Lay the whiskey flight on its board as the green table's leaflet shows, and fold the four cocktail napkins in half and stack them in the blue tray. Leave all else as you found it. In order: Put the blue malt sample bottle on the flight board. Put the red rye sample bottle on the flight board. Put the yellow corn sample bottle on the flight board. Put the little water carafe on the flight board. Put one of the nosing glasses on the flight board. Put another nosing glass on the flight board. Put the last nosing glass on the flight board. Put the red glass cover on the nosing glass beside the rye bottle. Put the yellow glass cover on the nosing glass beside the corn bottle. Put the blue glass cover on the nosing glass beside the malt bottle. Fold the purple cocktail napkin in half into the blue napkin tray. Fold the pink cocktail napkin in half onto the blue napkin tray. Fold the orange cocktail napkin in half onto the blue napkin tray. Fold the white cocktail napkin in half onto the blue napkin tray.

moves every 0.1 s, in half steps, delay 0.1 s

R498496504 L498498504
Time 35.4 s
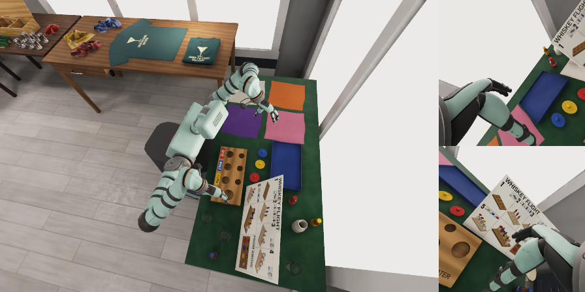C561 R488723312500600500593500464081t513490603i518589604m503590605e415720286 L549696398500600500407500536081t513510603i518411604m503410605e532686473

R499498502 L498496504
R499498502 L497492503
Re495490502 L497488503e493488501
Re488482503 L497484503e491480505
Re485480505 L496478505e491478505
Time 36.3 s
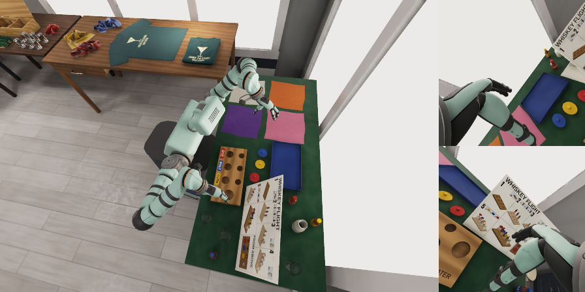C561 R488723312500600500593500464081t513490603i518589604m503590605e409713287 L548689398500600500407500536081t513510603i518411604m503410605e527677475

Re480462507 L497468503e490464502
Re479458509 L498464504e490462502
R499500502e479456509 L498464504e490460502
Re482454507 L499462502e488458502
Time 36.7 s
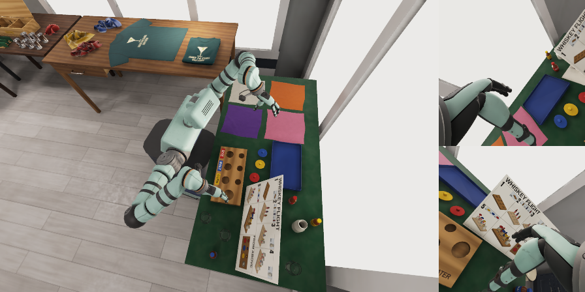C561 R488723312500600500593500464081t513490603i518589604m503590605e405706289 L547683398500600500407500536081t513510603i518411604m503410605e525670475

Re484450508 L499460502e488456502
Re486450507 L499458502e489456500
Re489450506 L500456504e487454499
Re491450505 L498456504e487456499
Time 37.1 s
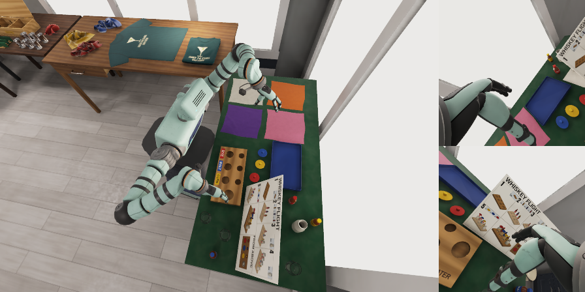C561 R488723312500600500593500464081t513490603i518589604m503590605e399693291 L547673398500600500407500536081t513510603i518411604m503410605e520657476

Re493450506 L499456502e488456497
Re496450505 L501454503e488456497
Re498450504 L501454503e488456497
R498496504e498450504 L498454504e488456497
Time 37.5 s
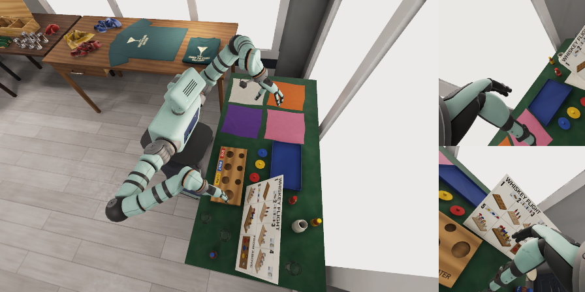C561 R488723312500600500593500464081t513490603i518589604m503590605e397682292 L548663398500600500407500536081t513510603i518411604m503410605e517647476

Re501452503 L498456504e490458498
Re504452502 L499460502e493460497
Re506450502 L499458502e491458496
Re507450503 L501458503e490458498
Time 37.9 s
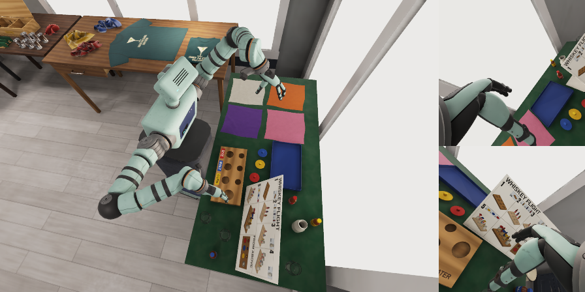C561 R488723312500600500593500464081t513490603i518589604m503590605e397674292 L548655398500600500407500536081t513510603i518411604m503410605e515639476

Re507452503 L500458504e491460496
Re510454502 L498460504e493462497
R498496504e512454503 L499462502e493464497
Re512456503 L501464503e493464497
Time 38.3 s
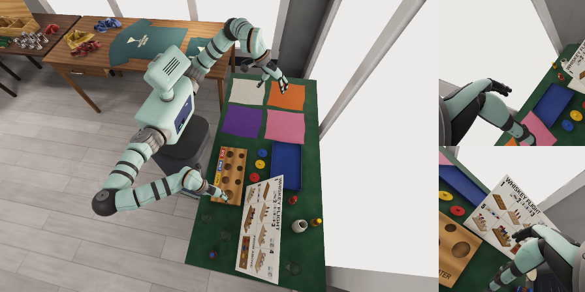C561 R488723312500600500593500464081t513490603i518589604m503590605e399661293 L548645398500600500407500536081t513510603i518411604m503410605e512628475

R497494501e514456504 L501466503e494466498
Re516456504 L498468504e496466498
Re516460503 L498472504e496470498
R498496504e516468503 L498476504e497476497
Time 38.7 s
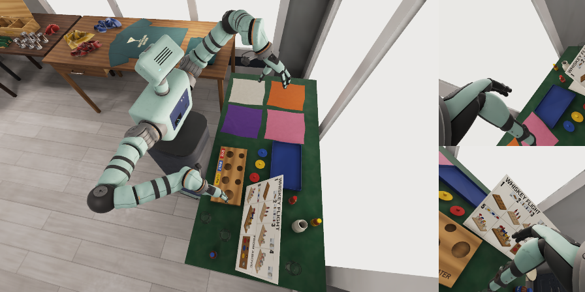C561 R488723312500600500593500464081t513490603i518589604m503590605e401654294 L548639398500600500407500536081t513510603i518411604m503410605e511622475

Re512476503 L501478503500500500500e500482496
Re510480502 L501480503e500486496
L499484502e499488497
R499494502 L498486504e499492497
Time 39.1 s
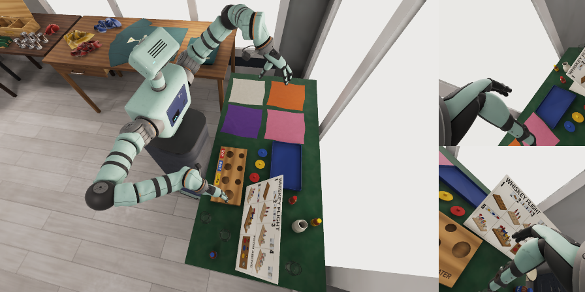C561 R488723312500600500593500464081t513490603i518589604m503590605e404648294 L549635398500600500407500536081t513510603i518411604m503410605e511617475

L498488504e499494497
Le502498496
hold
hold
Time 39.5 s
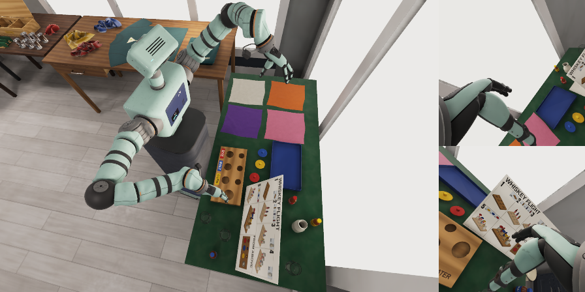C561 R488723312500600500593500464081t513490603i518589604m503590605e405646295 L549633398500600500407500536081t513510603i518411604m503410605e511616475

hold
R499492497498500499500
R497482475494504498500
R496470442489510495500
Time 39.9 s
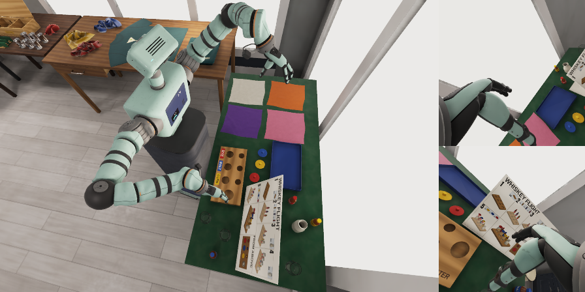C561 R488722309501600498593499463081t513490603i518589604m503590605e403646295 L549633398500600500407500536081t513510603i518411604m503410605e511616475

R491456409482516492500
R481442381479522489500
R465438362479528489500
R449444353480532491500e435534501
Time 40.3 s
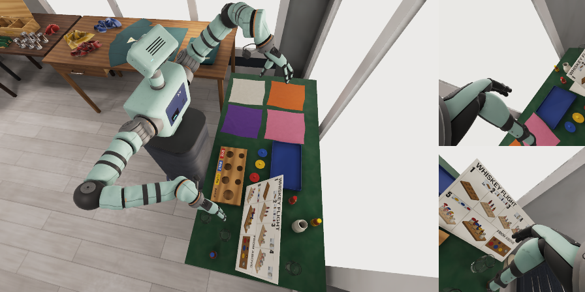C561 R484711283506599484585486449081t513490603i518589604m503590605e391649295 L549633398500600500407500536081t513510603i518411604m503410605e511616475

R435458355483534493500e435560499
R433484372492532494500e445584496
R437514391502528496500e467596495
R454544418509520499500e488606493
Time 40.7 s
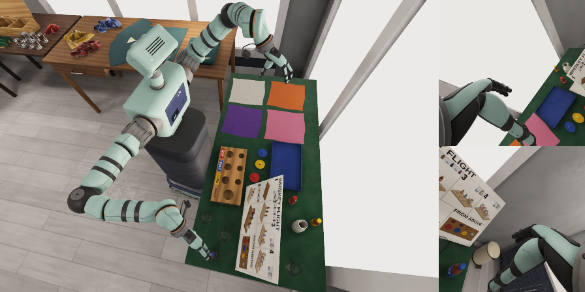C561 R471708254506597478570480432081t513490603i518589604m503590605e379666294 L548633398500600500407500536081t513510603i518411604m503410605e511616475

R480566450514510502500e511612494
R509578480518502503500e531602494
R532580502517494505500e550596495
R545570517517490505500e555582497
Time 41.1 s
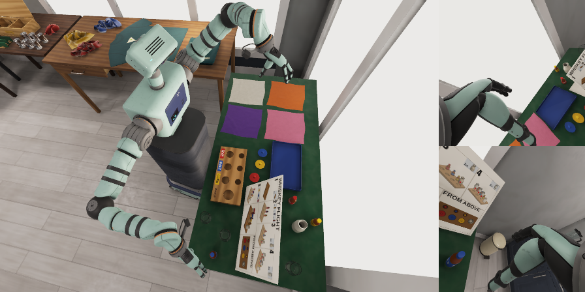C561 R471726248502600491569492428081t513490603i518589604m503590605e384689293 L549633398500600500407500536081t513510603i518411604m503410605e511616475

R550552525514488504500e555560499
R543538527509488504500e545544502
R528522521506492502500e530526502
R511506511e514514502
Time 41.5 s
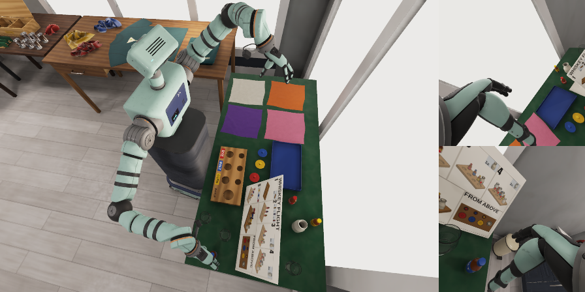C561 R480735252500600499575500434081t513490603i518589604m503590605e393698293 L549633398500600500407500536081t513510603i518411604m503410605e511616475

R500498504e506506500
hold
hold
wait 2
R498494504
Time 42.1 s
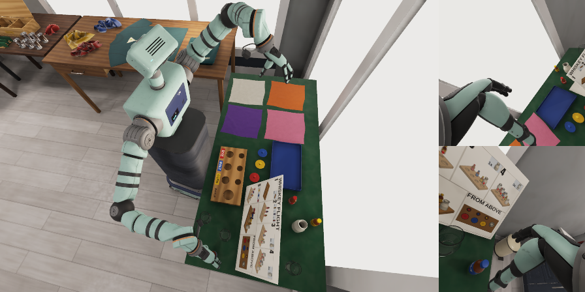C561 R481736253500600500575500434081t513490603i518589604m503590605e394699293 L549633398500600500407500536081t513510603i518411604m503410605e511616475

R498492506
R498492506
hold
hold
